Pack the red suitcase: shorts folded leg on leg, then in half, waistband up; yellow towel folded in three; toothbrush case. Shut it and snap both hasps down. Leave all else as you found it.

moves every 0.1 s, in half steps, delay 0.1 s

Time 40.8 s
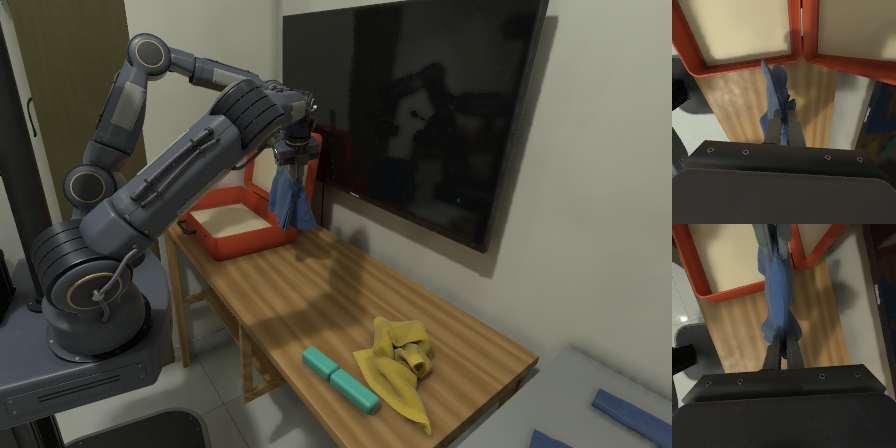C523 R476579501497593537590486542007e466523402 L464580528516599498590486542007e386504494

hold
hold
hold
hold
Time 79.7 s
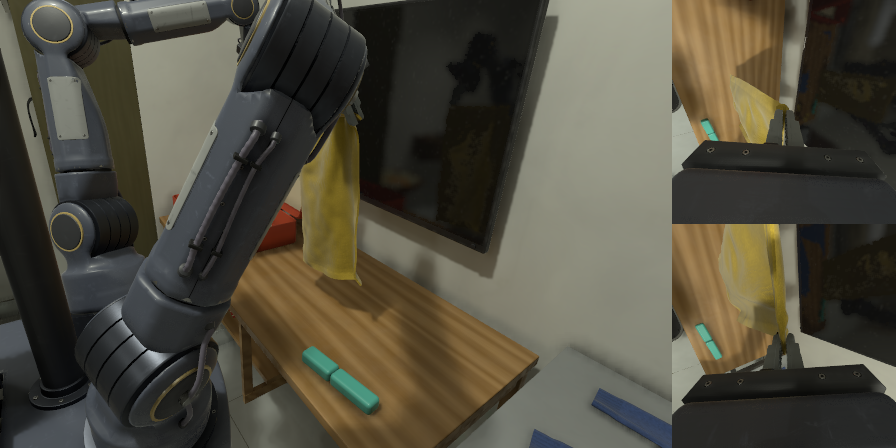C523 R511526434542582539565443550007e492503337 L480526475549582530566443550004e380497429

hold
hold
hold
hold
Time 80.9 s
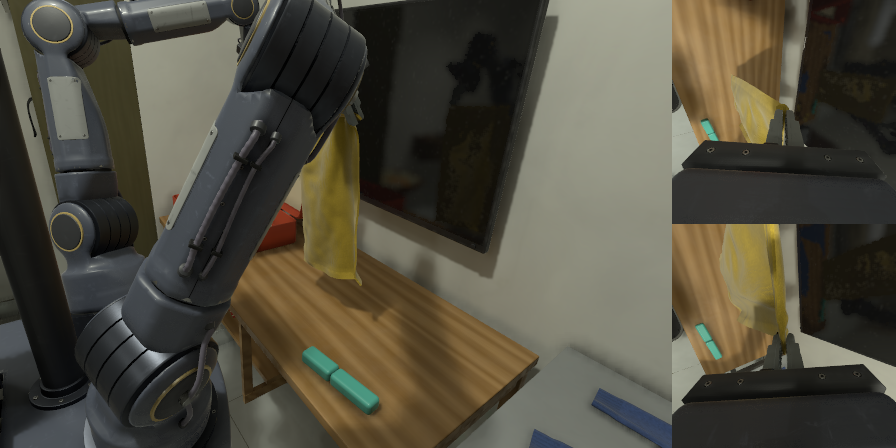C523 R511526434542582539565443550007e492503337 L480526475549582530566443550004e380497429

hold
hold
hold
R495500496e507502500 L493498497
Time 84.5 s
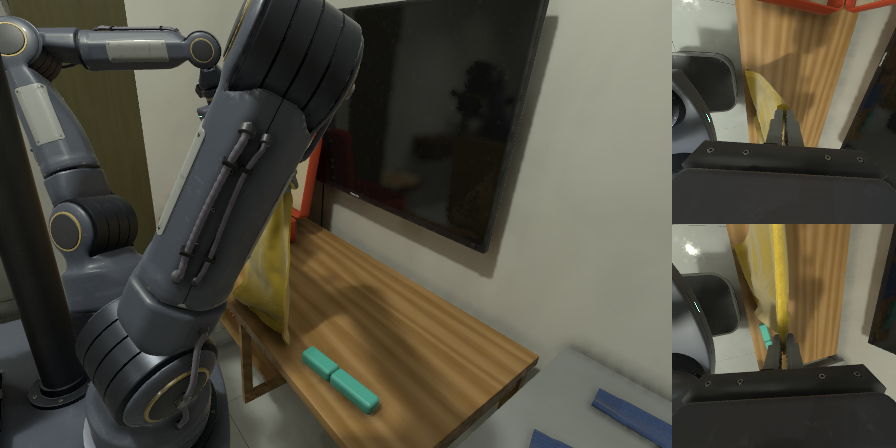C523 R483560421521595523576469558006e492502332 L452556463528595514576469558004e360503433

R538532526 L537532529
R538532526 L537534529
R538532526502500499500 L536534527502500499500
R537534524502500496500 L533534526
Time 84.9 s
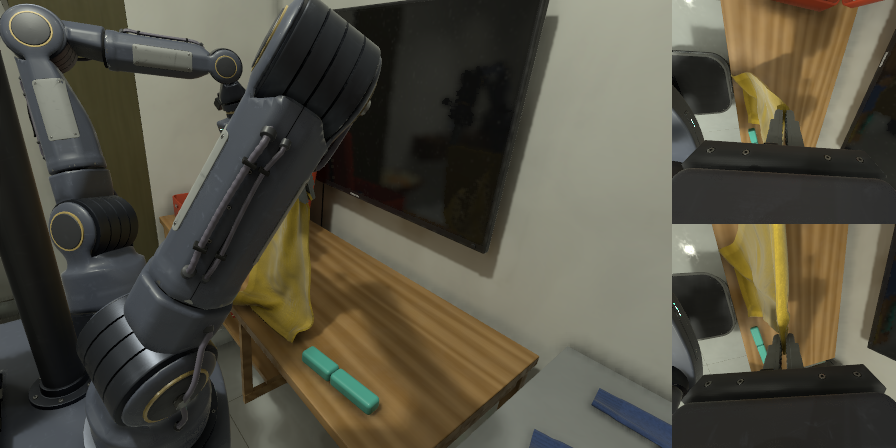C523 R491567427522595523575469558006e496505337 L460563469528595514576469558004e371499431

R536536522 L534534528503500498500
R534536524 L537536529
R534534524 L534536528
R537536524502500499500 L533536526501500497500
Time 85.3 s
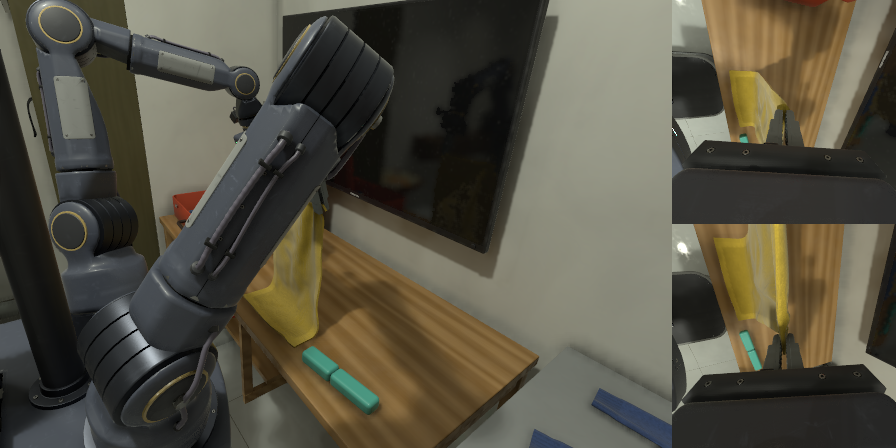C523 R498574432523595523575468558006e500508343 L468571475529595515576468557004e384496429

R537536524e525524524 L533536526e565496494
R534536524 L533538526
R534536524501500497500 L536538527503500498500
R534536524 L533538526
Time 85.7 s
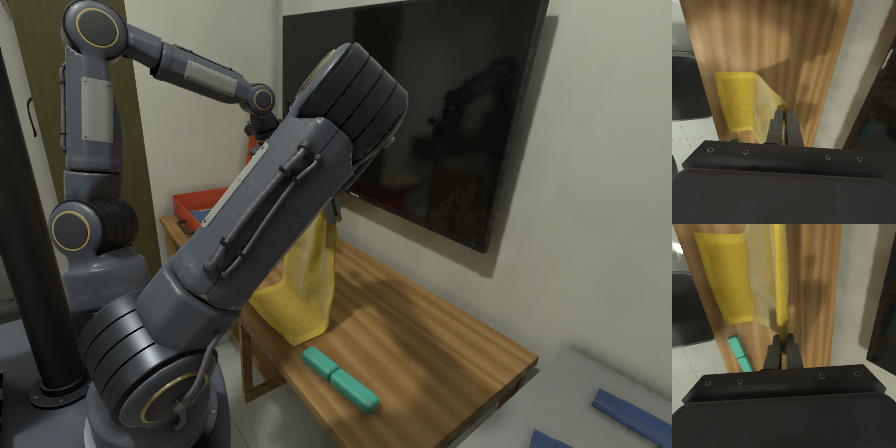C523 R506582438523594524575467557006e505513348 L475580481530594516575467557004e397496429

R534536524502500499500 L533538526
R536536522502500499500 L533538526
R536538522 L533538526502500499500
R534538524501500497500 L533538526
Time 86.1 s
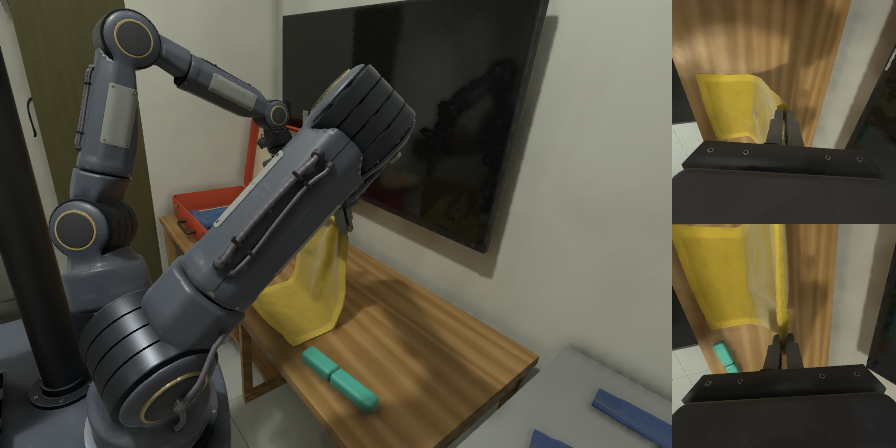C523 R513591443524594524575466557006e508518353 L482588486530594516575466557004e410499432

R533536522 L530538526502498496500
R533538522502500499500 L532538527
R534538524503500498500 L532538525
R533538522 L532538525502500499500
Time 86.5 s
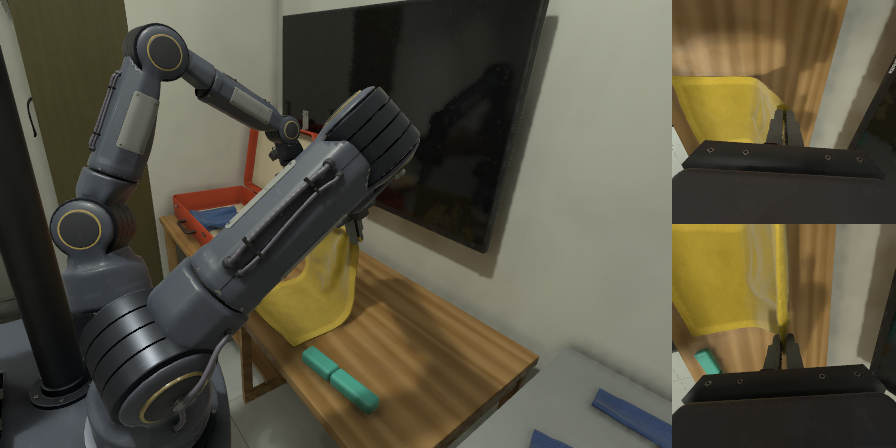C523 R520599449525593526574465557006e511523358 L489597492531593517574465557004e419503436

R533538522 L532540527
R533538522e519538526 L530540526502500499500
R534540524501500497500 L533540526503500498500
R533540522 L532538525
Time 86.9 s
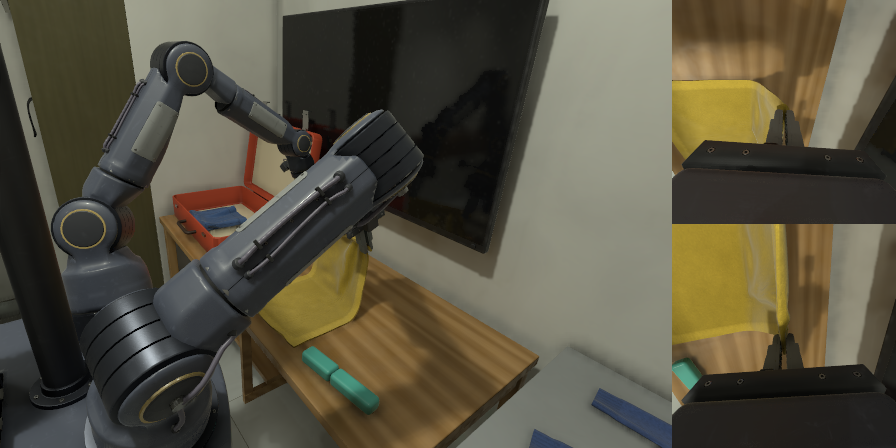C523 R527607454526593526574464557006e514530363 L497605497532593517574464556004e428509441

R532538520 L529540524
R528534518502500499500 L526534522
R523526514 L521526518
R517516508 L512516511501500497500
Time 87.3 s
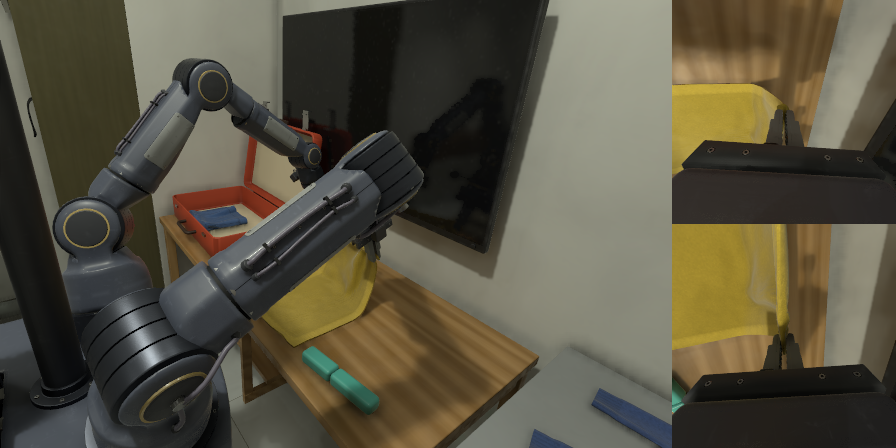C523 R532614458526593526574463556006e516536368 L502613502532593518574464556004e435516446

R509510504 L506508506
R504504500 L501504502502500499500
hold
hold
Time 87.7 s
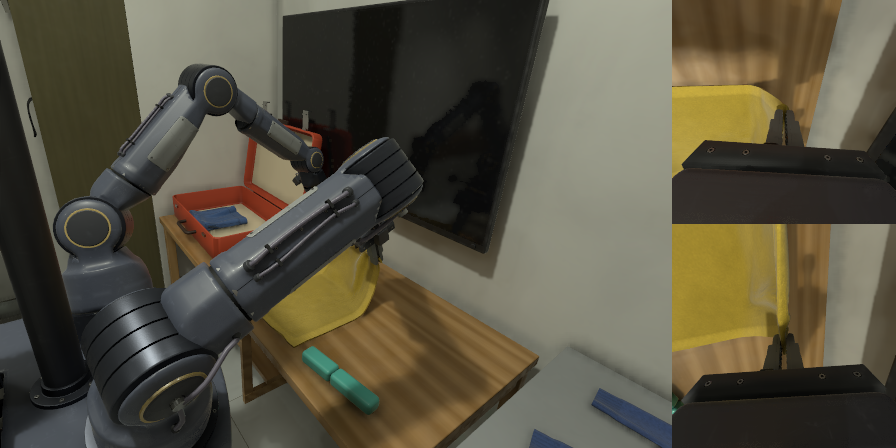C523 R533616459526593527574463556006e516537369 L503614502533593518574462556004e436517447

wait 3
R498500497502502499500 L496498498
R496502493 L492500495
R490504488501504502500 L487504491
R485508484501508502500 L483510487
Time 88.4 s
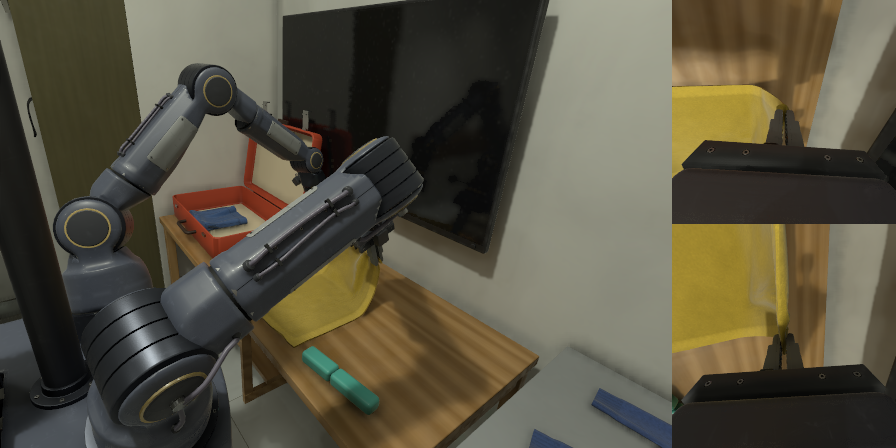C523 R533616458527593527574462555006e516536368 L503615502533593518574462556004e435516446

R480514480504512502500 L478514483
R476518477504514502500 L474518478
R476522477505514504500 L473522477
R477524479503514505500 L475526480
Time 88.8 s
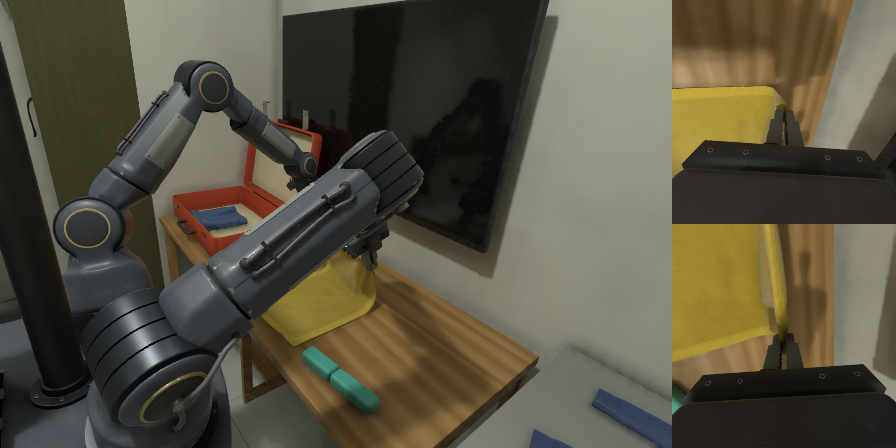C523 R528620455527592527580463548006e515534367 L498619498533592518574462556004e433515446

R479528478503514505490 L477528482502500499500
R477530479502514503500e503504501 L477528482
R478530481502514503500 L478528481
R480530480503514505500 L478530481
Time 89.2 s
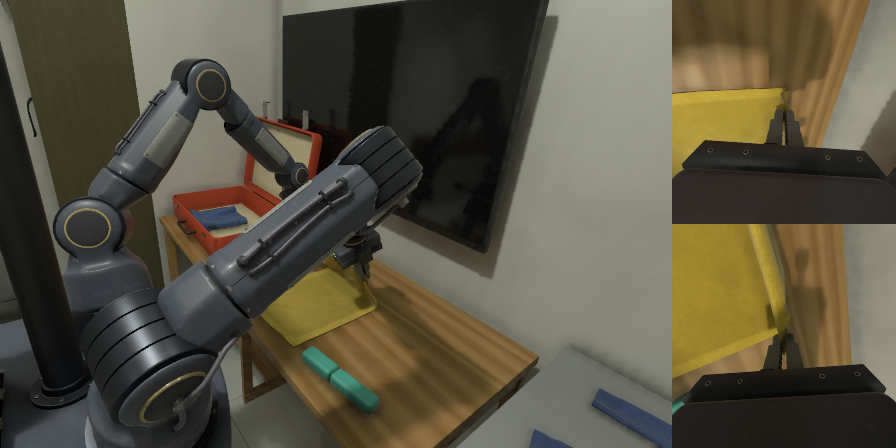C523 R524626451527593526585464538004e515534367 L494625494534592519574462556004e432514447

R480530480503514505500 L478530481502500499500
R479530478502514506500 L478530481
R477530479502514506500 L478530483
R478530481502514506500 L478530483502500499500
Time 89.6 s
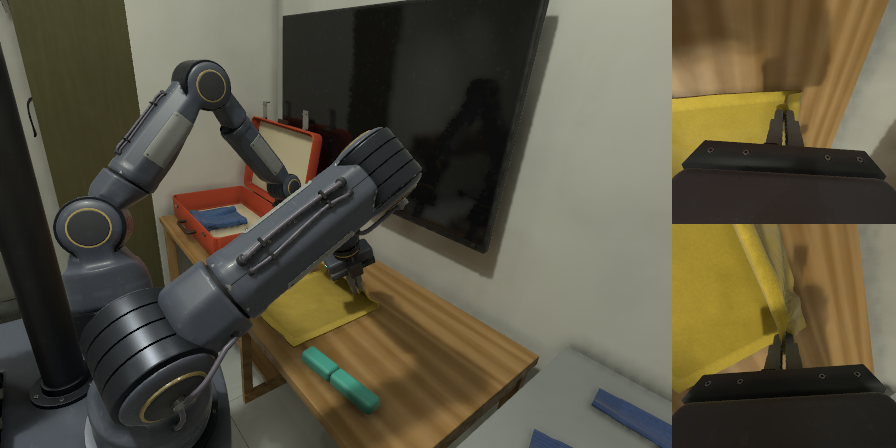C523 R520633447526593526590467529004e515534368 L489632490534592519573461556004e432516449

R478530481502512506500 L478530483
R479530478502514506500 L478530483
R480530480500514507500 L479530482502500499500
R482528483500514507500 L479528482
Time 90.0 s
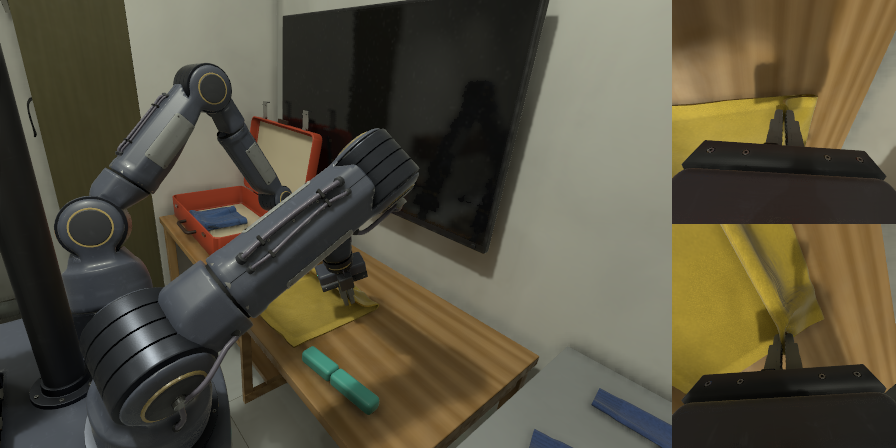C523 R515639443524594524594471520004e514535369 L485638487535591520573460555004e432517452

R485524484499514506500 L481524486501498497500
R489518486499510506500 L486518490502498496500
R492512491500508504500 L490512492
R496508493 L494508494
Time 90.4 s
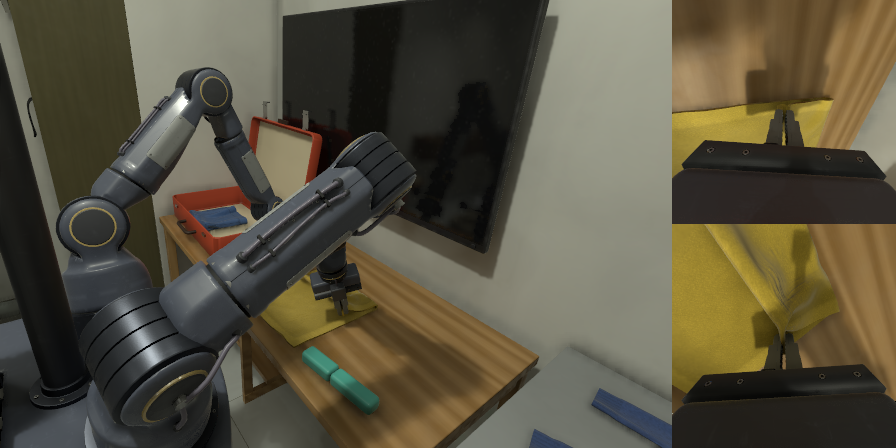C523 R512644441522595522596475513004e514536371 L482643484537591521572458555004e431519455

hold
R500500496498502501500
hold
hold
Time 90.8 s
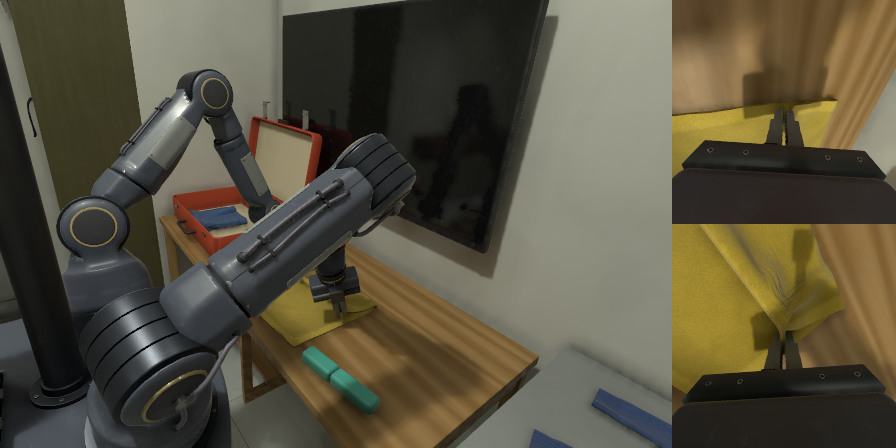C523 R512645440521595522596476511004e514537371 L482644483537590521572458555004e431520455

R499496498 L496494500
R499490498 L494490499
R498486497 L493488497
R500486496500500500512 L492486495500500500512
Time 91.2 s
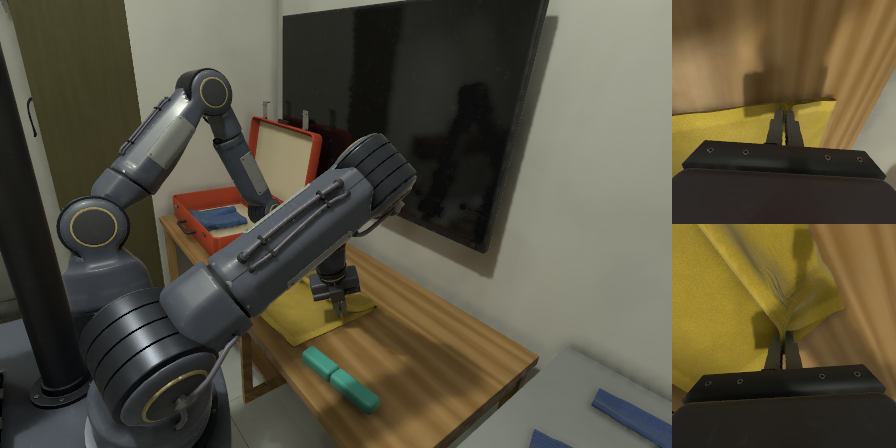C523 R512644440521595521597476511004e514536370 L481643483537590521572458555004e430519454

R500488496 L493486497
R498490494500500500524 L496490498500500500524
R500492493 L496492498
R497494495500500500518 L495492496501500502531
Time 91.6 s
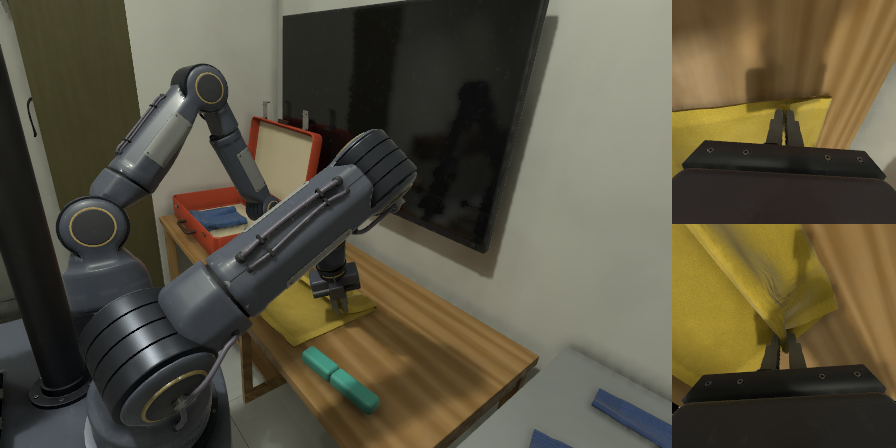C523 R512642440521595521596476511025e514534369 L480641483537591521572458555012e429517454

R494494494 L494492494
R492492491 L492494491
R490492488 L488492489
R486490485e502494492 L485490488
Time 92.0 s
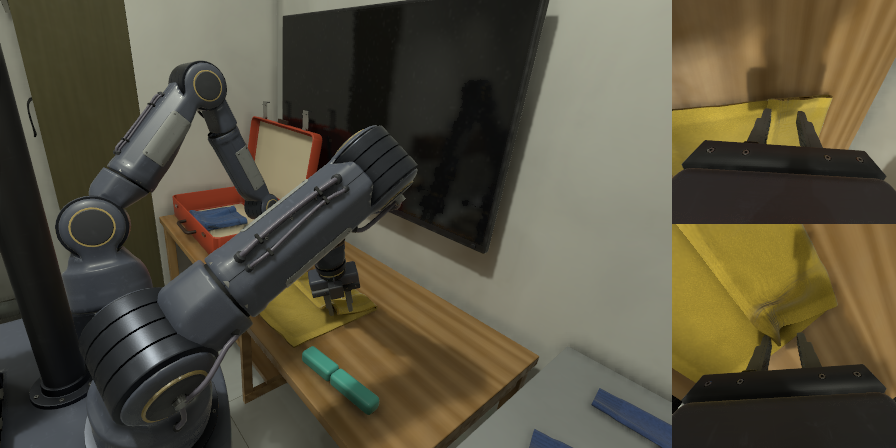C523 R511640438521595521596476511036e513533368 L479640482536591521572458555036e428515452

R488490489500498500500 L486490490
R492492491498496501500 L490492492498500504500
R489488490495492503500 L488490489495500508500
R484484486492486505497 L481486481493500511497
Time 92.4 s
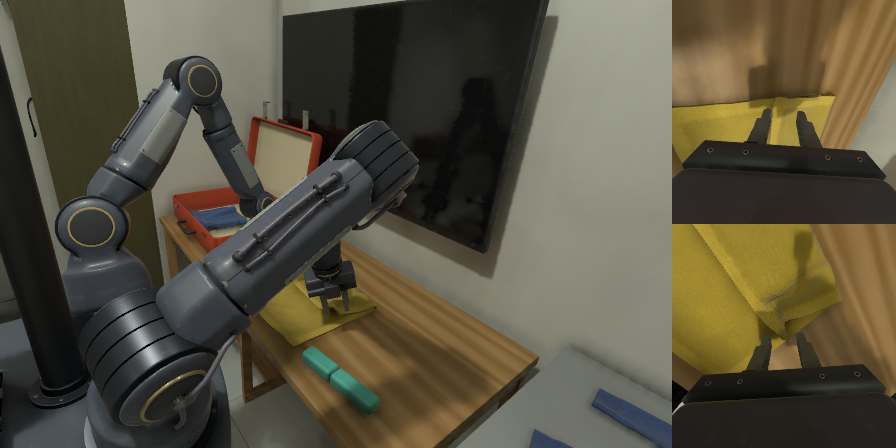C523 R508639436520596521596477514036e514532366 L476638480535592520573460556036e427513449

R479484478489480505500 L471484476491500515500
R471484473487476506500 L466484472487500517500
R467490471485476507500 L462490470487498520500
R466494469486474509500 L458498467487498520500
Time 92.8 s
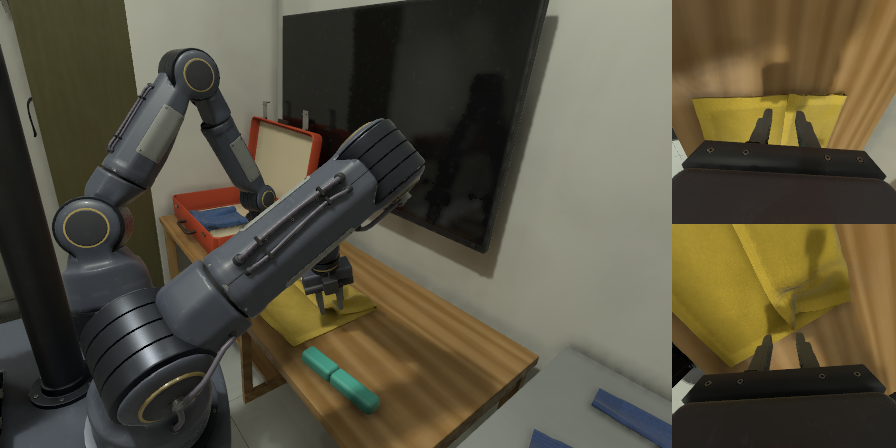C523 R503635432513598515594483530033e515531363 L470635475524596513577473558033e428509442

R466502469488474507500 L460504466490500518500
R464508469488474507500 L459510465492500517500
R458518467488474507497 L456518464492500517497
R458524467488474507500 L457524466491500515500
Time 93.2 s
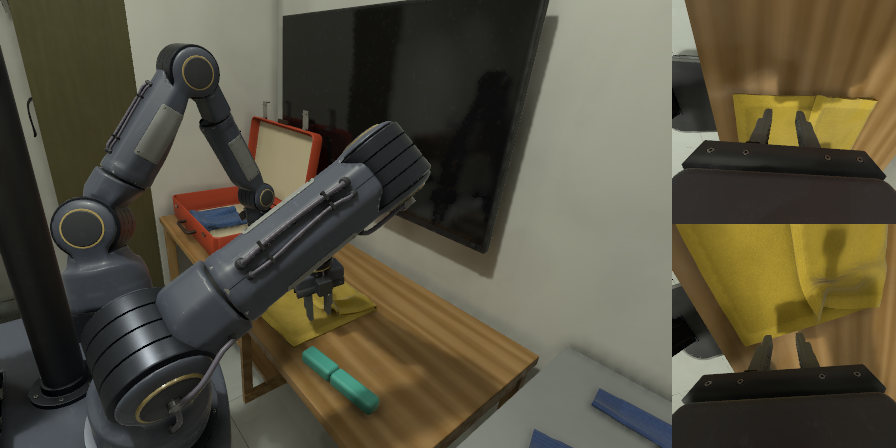C523 R496637425505600507587492549033e517532362 L461637468511599506579488560033e431509438

R465526470489478505500e509524511 L462524470492500514500
R471522476492484505500 L470522474495500510500
R479516482495488503500 L479516482497500507500
R486510490 L488510489498500504500
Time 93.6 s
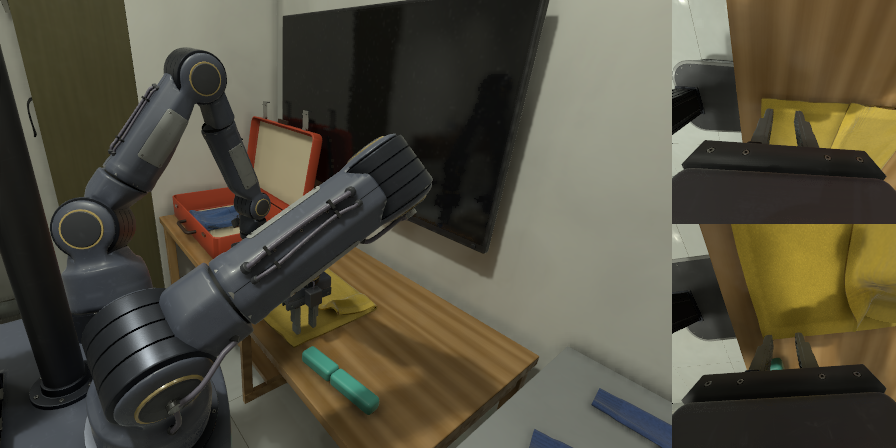C523 R489642419500600501579499562030e518536364 L454642462501600501580498561030e434511438

R494504494498498501500 L494504494
hold
R499500498500500500500
hold
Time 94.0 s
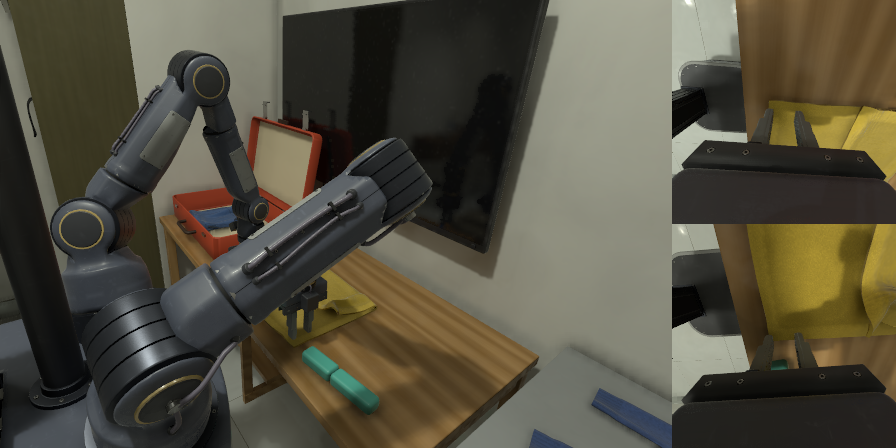C523 R488643418500600500577500563030e518536365 L453643461500600500580500561030e435511438

hold
hold
L501498497
R501498497
hold
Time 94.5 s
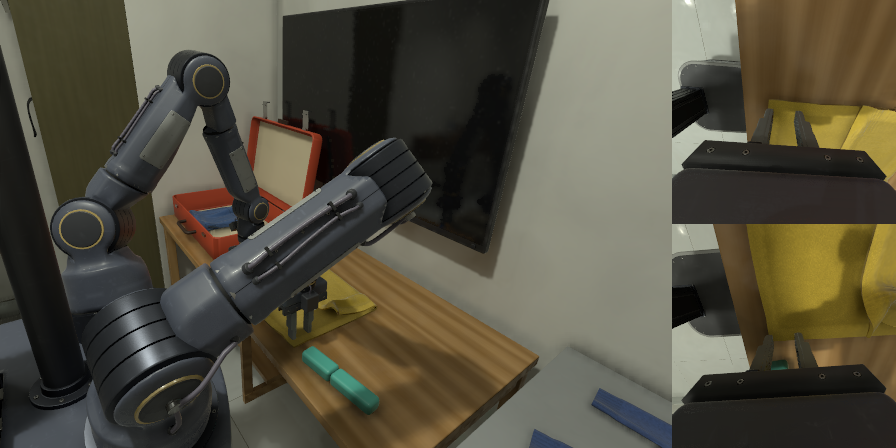C523 R488643418500600500577500563030e518536365 L453643461500600500580500561030e435511438

hold
hold
R499496506
R500492514
R499488529
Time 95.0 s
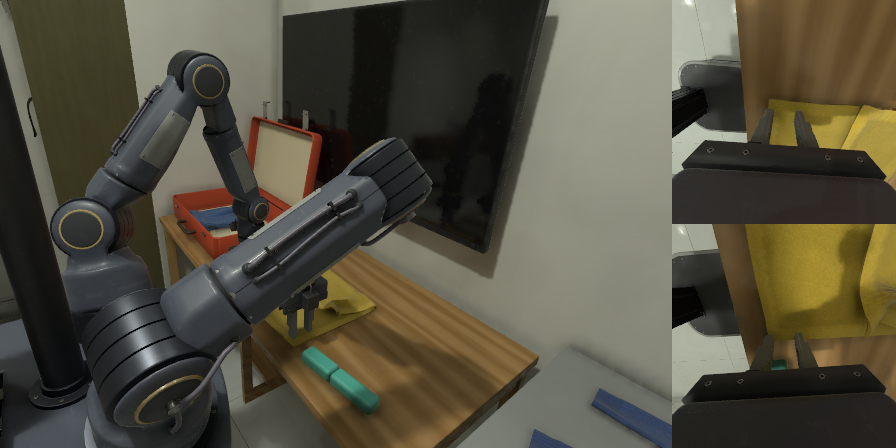C523 R488642420500600500578500563030e518536365 L453643461500600500580500561030e435511438

R501484542
R503482557
R508484568
R513488570
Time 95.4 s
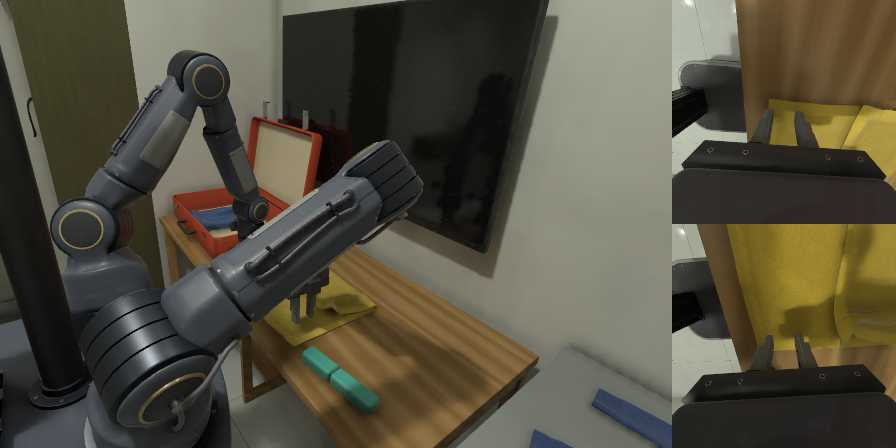C523 R489639432500600499577500563030e516539371 L453643461500600500580500561030e435511438

R517492565
R524496560
R531502556
R537512550e498540527
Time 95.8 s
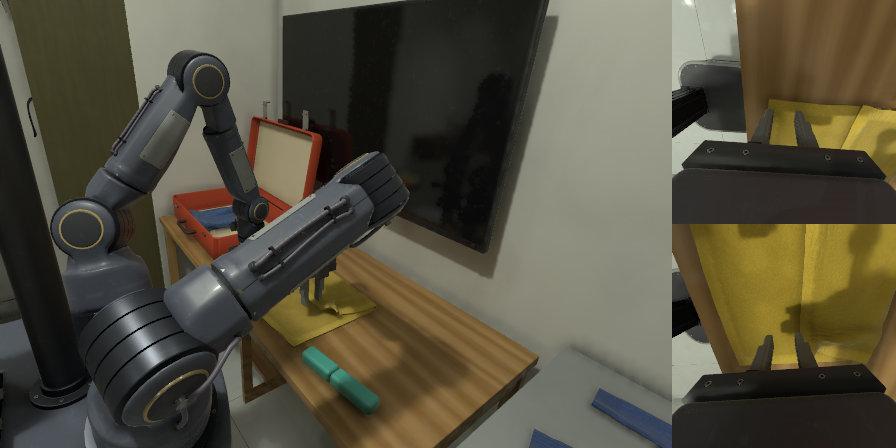C523 R494638446500600499577501563030e514545378 L453643461500600500580500561030e435511438

R538522549e499548529
R535526540
R528524529
R522516519
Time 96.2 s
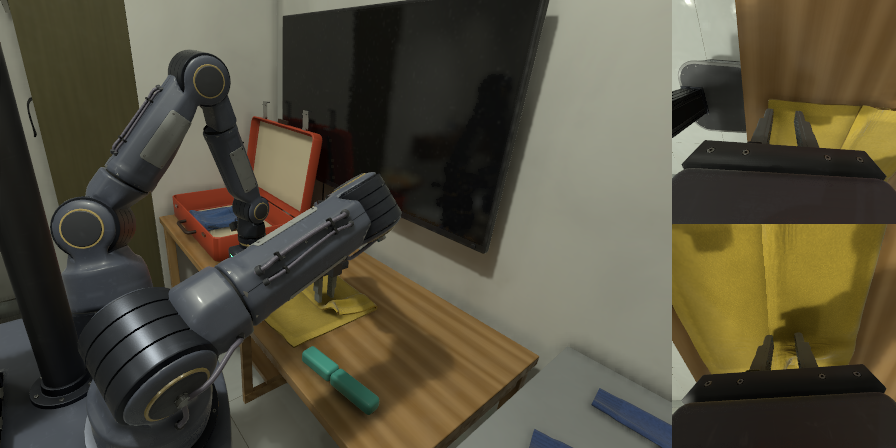C523 R502644455500600499577501563030e513554384 L453643461500600500580500561030e435511438

R514508510
R508504502
R504502495
R508502490
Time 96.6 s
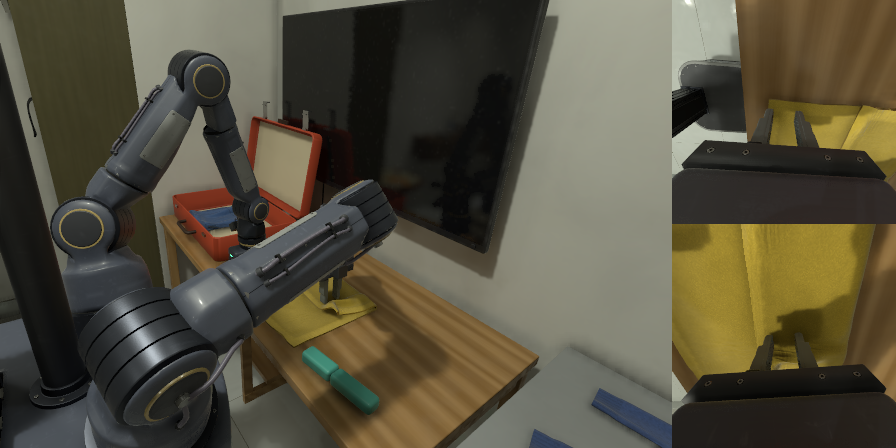C523 R504645456500600500577500563030e513556385 L453643461500600500580500561030e435511438

R512502485
R515502479
R519502474
R521502473
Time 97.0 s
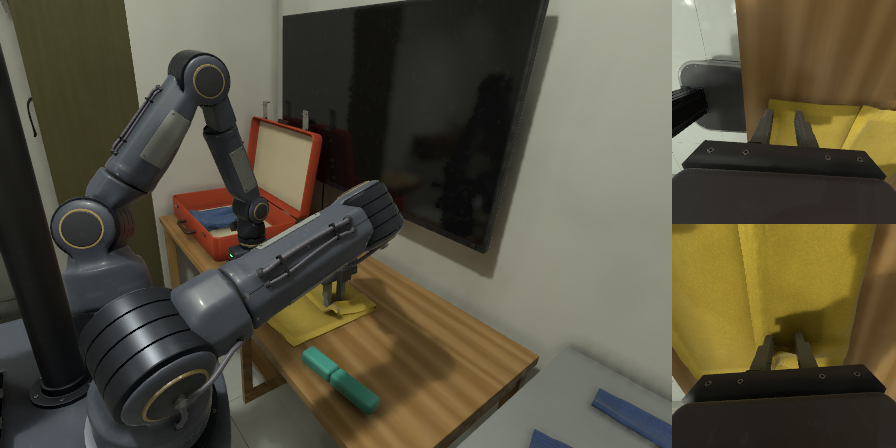C523 R508646452500600500577500563030e516555381 L453643461500600500580500561030e435511438

R520500471
R520498471
R520498471
R520500471
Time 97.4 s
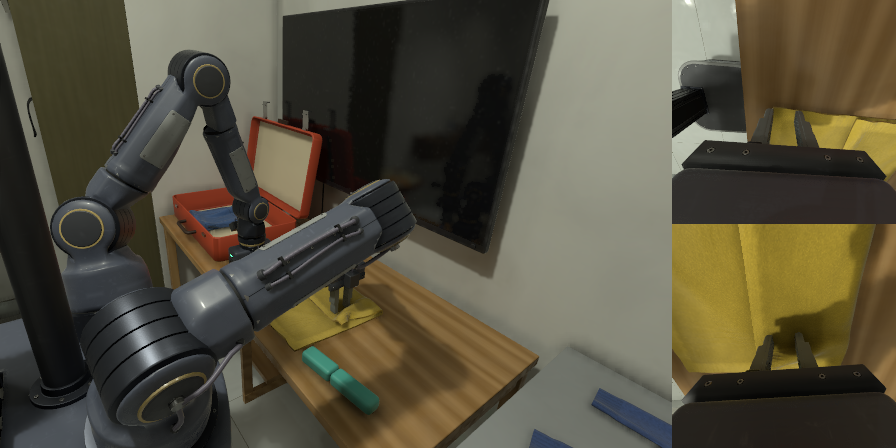C523 R512646446500600500577500563030e519553376 L453643461500600500580500561030e435511438

R520498471e517500475
R518500472
R517498470
R518498469
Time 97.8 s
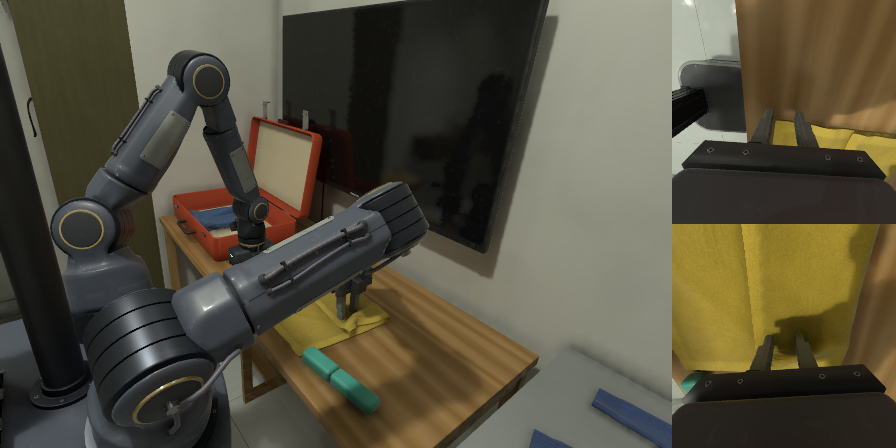C523 R516646441500600500577500563030e522552371 L453643461500600500580500561030e435511438

R517498470
R514498474
R510498482
R506498487
